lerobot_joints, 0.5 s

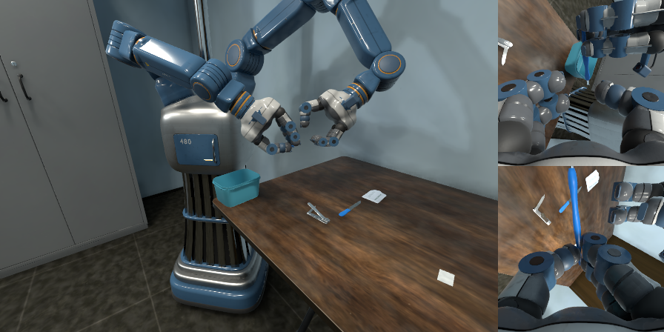R joints -14 86 44 68 -35 25 -60, 450 367 913, -4 77 -63, -28 60 75, 0, tips 0 -12 115, 15 8 120, -15 10 120. L joints 55 39 0 89 34 72 19, 388 421 923, 29 -75 -59, -9 -63 77, 28, tips 0 26 108, 15 -25 109, -15 -24 110. Torso joints 182. Camera 977 399 1063, -90 -22 -37, -22 98 -5
{"right_j1.pos": -14.4, "right_j2.pos": 86.3, "right_j3.pos": 44.0, "right_j4.pos": 67.5, "right_j5.pos": -34.9, "right_j6.pos": 24.7, "right_j7.pos": -60.0, "right_grip.pos": 0, "right_thumb_x.pos": 0.0, "right_thumb_y.pos": -12.1, "right_thumb_z.pos": 115.2, "right_index_x.pos": 15.5, "right_index_y.pos": 8.0, "right_index_z.pos": 119.6, "right_middle_x.pos": -15.3, "right_middle_y.pos": 10.4, "right_middle_z.pos": 119.7, "left_j1.pos": 54.5, "left_j2.pos": 38.7, "left_j3.pos": 0.3, "left_j4.pos": 88.7, "left_j5.pos": 33.9, "left_j6.pos": 72.4, "left_j7.pos": 18.8, "left_grip.pos": 24, "left_thumb_x.pos": 0.0, "left_thumb_y.pos": 26.0, "left_thumb_z.pos": 107.7, "left_index_x.pos": 15.1, "left_index_y.pos": -24.6, "left_index_z.pos": 109.4, "left_middle_x.pos": -15.2, "left_middle_y.pos": -24.1, "left_middle_z.pos": 109.7, "t1.pos": 182.5}

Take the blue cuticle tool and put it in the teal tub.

{"right_j1.pos": -39.0, "right_j2.pos": 67.4, "right_j3.pos": 6.8, "right_j4.pos": 86.0, "right_j5.pos": -30.3, "right_j6.pos": 8.2, "right_j7.pos": -25.4, "right_grip.pos": 0, "right_thumb_x.pos": 0.0, "right_thumb_y.pos": -9.9, "right_thumb_z.pos": 113.8, "right_index_x.pos": 15.3, "right_index_y.pos": 8.1, "right_index_z.pos": 118.9, "right_middle_x.pos": -15.3, "right_middle_y.pos": 7.8, "right_middle_z.pos": 118.8, "left_j1.pos": 59.7, "left_j2.pos": 41.2, "left_j3.pos": -1.8, "left_j4.pos": 73.9, "left_j5.pos": 31.4, "left_j6.pos": 86.3, "left_j7.pos": 19.9, "left_grip.pos": 24, "left_thumb_x.pos": 0.0, "left_thumb_y.pos": 25.6, "left_thumb_z.pos": 107.7, "left_index_x.pos": 15.2, "left_index_y.pos": -24.9, "left_index_z.pos": 109.6, "left_middle_x.pos": -15.2, "left_middle_y.pos": -24.2, "left_middle_z.pos": 109.7, "t1.pos": 183.0}
